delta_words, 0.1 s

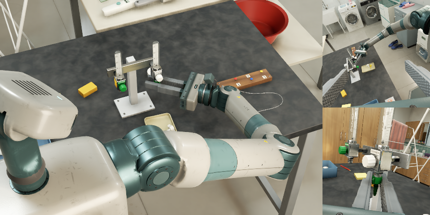R -47 1189 1264, -95 -1 31, 31 0 95, 18. L -476 745 917, 84 52 17, 13 11 -99, 128. Camera 1329, -1 72 70, 100 1 0

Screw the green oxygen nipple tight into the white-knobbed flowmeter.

R left 1 near 5 ccw 17 close 18 L right 0 tipaway 0
